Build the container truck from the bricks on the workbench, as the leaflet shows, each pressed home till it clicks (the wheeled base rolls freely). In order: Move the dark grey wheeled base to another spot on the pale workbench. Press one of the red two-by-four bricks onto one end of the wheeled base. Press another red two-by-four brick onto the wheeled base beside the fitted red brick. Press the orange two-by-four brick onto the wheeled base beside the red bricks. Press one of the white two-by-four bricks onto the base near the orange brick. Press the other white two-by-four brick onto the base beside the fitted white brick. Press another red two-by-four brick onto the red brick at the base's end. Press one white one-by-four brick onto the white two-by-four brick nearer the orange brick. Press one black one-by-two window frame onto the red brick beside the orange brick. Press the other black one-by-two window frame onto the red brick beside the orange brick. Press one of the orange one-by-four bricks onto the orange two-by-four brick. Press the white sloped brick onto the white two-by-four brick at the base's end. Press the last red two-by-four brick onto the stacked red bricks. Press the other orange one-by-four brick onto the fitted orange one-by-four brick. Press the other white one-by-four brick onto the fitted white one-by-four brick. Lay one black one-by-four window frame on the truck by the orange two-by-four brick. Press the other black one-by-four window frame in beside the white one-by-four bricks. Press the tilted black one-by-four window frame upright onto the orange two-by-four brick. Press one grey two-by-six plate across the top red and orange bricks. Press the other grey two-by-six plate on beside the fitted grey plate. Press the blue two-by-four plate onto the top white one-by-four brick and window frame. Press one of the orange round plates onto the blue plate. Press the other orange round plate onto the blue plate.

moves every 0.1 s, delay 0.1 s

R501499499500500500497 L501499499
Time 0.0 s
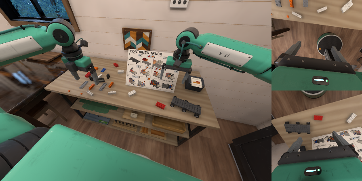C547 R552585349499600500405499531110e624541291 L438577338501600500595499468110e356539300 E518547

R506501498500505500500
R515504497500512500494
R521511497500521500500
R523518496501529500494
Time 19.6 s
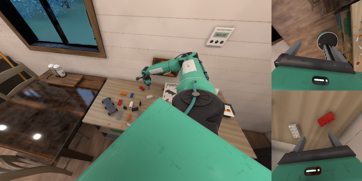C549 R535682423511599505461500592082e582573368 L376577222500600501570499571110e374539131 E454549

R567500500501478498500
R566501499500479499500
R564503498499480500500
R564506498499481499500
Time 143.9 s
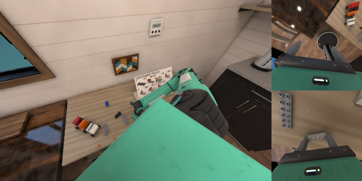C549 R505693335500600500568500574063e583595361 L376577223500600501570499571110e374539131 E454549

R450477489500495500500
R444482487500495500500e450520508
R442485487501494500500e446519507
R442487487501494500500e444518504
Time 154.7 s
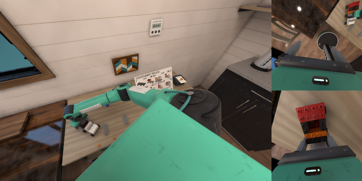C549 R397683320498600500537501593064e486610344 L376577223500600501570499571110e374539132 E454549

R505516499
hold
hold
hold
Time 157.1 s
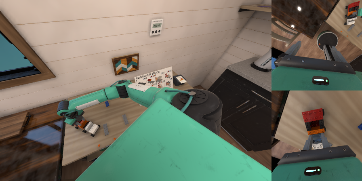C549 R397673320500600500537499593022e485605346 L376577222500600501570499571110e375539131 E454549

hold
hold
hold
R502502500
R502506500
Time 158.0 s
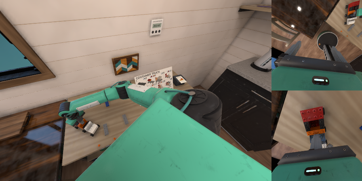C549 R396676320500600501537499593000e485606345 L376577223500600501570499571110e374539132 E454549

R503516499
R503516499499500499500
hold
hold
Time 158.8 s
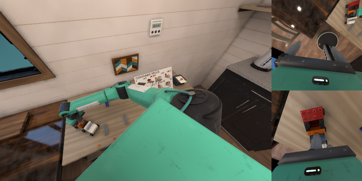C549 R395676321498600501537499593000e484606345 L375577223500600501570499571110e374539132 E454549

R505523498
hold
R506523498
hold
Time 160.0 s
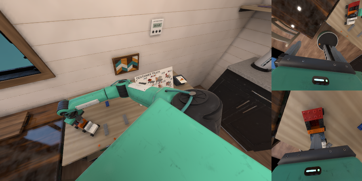C549 R397670320500600500537500593000e486605346 L376576222500600501570499571110e375539131 E454549

R502469500500500500540
R500475500500500500540
R500486500499500500524
R501495500
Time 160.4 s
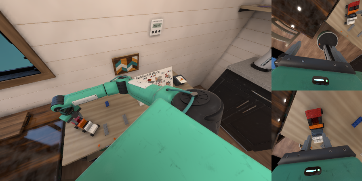C549 R397659320500600500537500593042e485600349 L376576222500600501570499571110e375539131 E454549

hold
hold
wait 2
B498498502
B494492510
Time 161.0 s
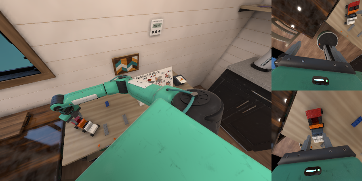C549 R397658320500600500537500593042e485599350 L376577222500600501570499571110e375539131 E454549

B487484522
B480475534
B474466544
B469459552
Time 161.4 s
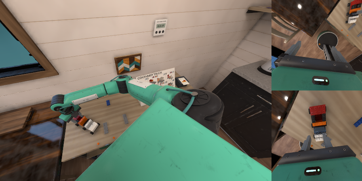C549 R398659320500600500537500593042e487599350 L377577222501600501570499571110e377539131 E454549

B465454560
B463450565
B462447569
B462447569
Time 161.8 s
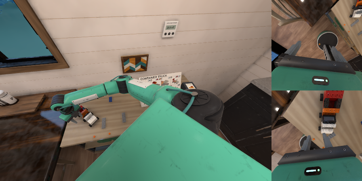C549 R398658320500600500537500593042e486599350 L377577223500600501570499571110e375539132 E454549

B461448569
B463451565
B466454560
B470459553
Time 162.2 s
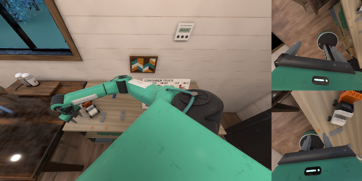C549 R397658320500600500537500593042e485599350 L376576223500600501570499571110e374539132 E454549

B474466544
B480474535
B486483524
B493491513
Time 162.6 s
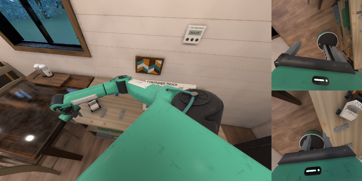C549 R396658320500600500537500593042e483599349 L375576223500600501570499571110e373539131 E454549

hold
hold
hold
hold
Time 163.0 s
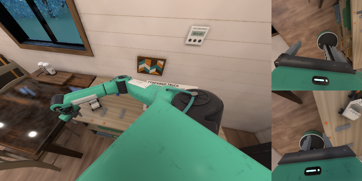C549 R397659320500600500537500593042e485599349 L376577223500600501570499571110e375539131 E454549

hold
hold
hold
hold
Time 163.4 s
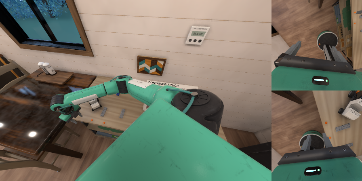C549 R397658320500600500537500593042e485599350 L376576222500600501570499571110e374539131 E454549

hold
R503497501
R511487506
R521476514500499500504
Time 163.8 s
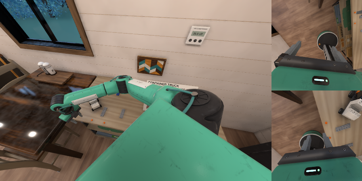C549 R397658320500600500537500593042e485599350 L376577222500600501570499571110e375539131 E454549

R534472524
R544473530500498500506
R550476534
R552479534499498500503
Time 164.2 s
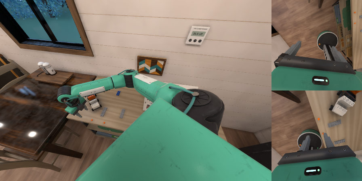C549 R410648329499600500535500594049e498595360 L376577223500600501570499571110e375539131 E454549

R551481535499498499500
R551483535500498499504
R551483535500497499500
R552483535499497500504
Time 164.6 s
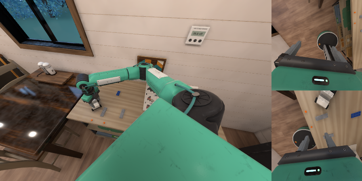C549 R432639344499600500532500595056e521589371 L376577222500600501570499571110e375539131 E454549

R552483535499498500500
R552483536500498499504
R551483535500497499500
R551483534500497500504
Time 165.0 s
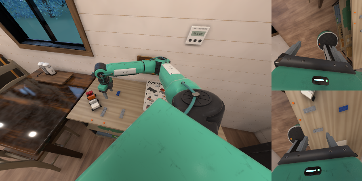C549 R456631361500600500528500596064e551581375 L376577222500600501570499571110e374539131 E454549

R551483534500498500500
R552483535500498499504
R551484535500497499500
R551484534500497500504
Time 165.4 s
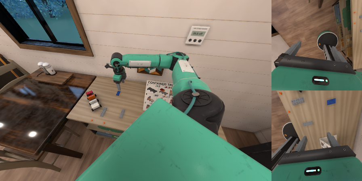C549 R476625374499600500524500597072e569575373 L376577222500600501570499571110e374539131 E454549

R551485533500497500500
R553487533500497499504
R554489533500497499500
R555491532500498500504
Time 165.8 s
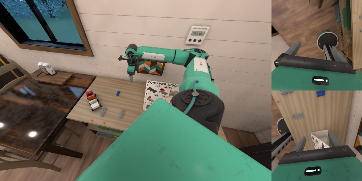C549 R498619389500600500520500598080e588567366 L376577222500600501570499571110e374539131 E454549

R555495530500498500500
R557499528500497500500
R558504526501497499500
R557508524501497499500
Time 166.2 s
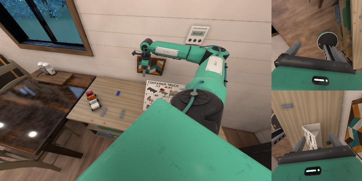C549 R525617404499600500515501599084e606558355 L376576222500600501570499571110e374539131 E454549

R557514520500497500500
R558519517500498500500
R556526513500498500500
R554532509500497499500e512494488
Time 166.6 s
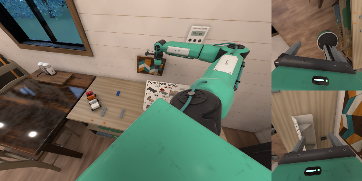C549 R546623412499600499512501599084e612554348 L375576223500600501570499571110e374539131 E454549

R550537505501497499500
R546539502501497500500
R547543500500497500500
R543544500500498500500
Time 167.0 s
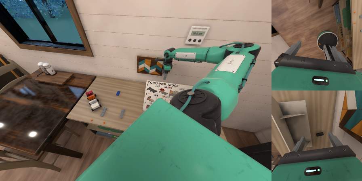C549 R568639416500600500507500600084e616551344 L375577223500600501570499571110e374539131 E454549

R540547499500498500500
R537549499501498500500
R533552499501498499500
R527552499500498499500
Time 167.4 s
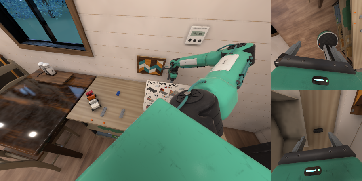C549 R586660416499600500504500600084e615552346 L375577223500600501570499571110e374539131 E454549

R517546499
R509535499501499500500
R504519499
R501504499
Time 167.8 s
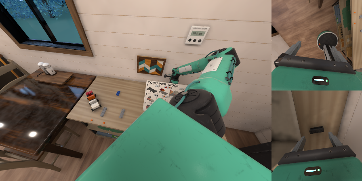C549 R594681416500600500502500600084e608561352 L375576223500600501570499571110e374539131 E454549

hold
hold
R500499499
hold
